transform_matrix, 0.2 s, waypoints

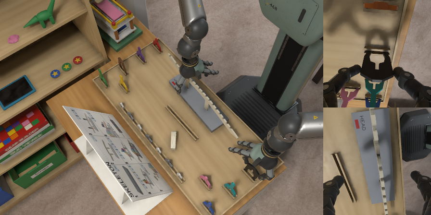R 488 -84 138, -9 2 -100, -99 10 9, 114, tips 0 -67 146, 23 103 129, 0 65 147, -23 99 132. L 535 316 93, 18 -3 -98, 1 100 -2, 54, tips 0 37 145, 23 -102 129, 0 -35 146, -23 -102 129. Base. Camera 971 438 1258, -25 -40 -88, -79 61 -5
right matrix: -0.106 -0.990 -0.090 0.488 -0.994 0.104 0.024 -0.084 -0.014 0.092 -0.996 0.138; gripper: 0.114; thumb: 0.000 -0.067 0.146; index: 0.023 0.103 0.129; middle: 0.000 0.065 0.147; ring: -0.023 0.099 0.132
left matrix: -0.984 0.006 0.177 0.535 0.001 1.000 -0.025 0.316 -0.177 -0.025 -0.984 0.093; gripper: 0.054; thumb: 0.000 0.037 0.145; index: 0.023 -0.102 0.129; middle: 0.000 -0.035 0.146; ring: -0.023 -0.102 0.129
base: 0.000 0.000 0.000

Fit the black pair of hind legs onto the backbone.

right matrix: -0.327 -0.943 -0.069 0.515 -0.944 0.323 0.062 -0.139 -0.037 0.085 -0.996 0.148; gripper: 0.098; thumb: 0.000 -0.060 0.145; index: 0.023 0.102 0.129; middle: 0.000 0.055 0.146; ring: -0.023 0.103 0.129
left matrix: -0.985 0.006 0.174 0.535 0.003 1.000 -0.018 0.313 -0.174 -0.017 -0.985 0.108; gripper: 0.036; thumb: 0.000 0.032 0.145; index: 0.023 -0.102 0.130; middle: 0.000 -0.030 0.146; ring: -0.023 -0.102 0.130
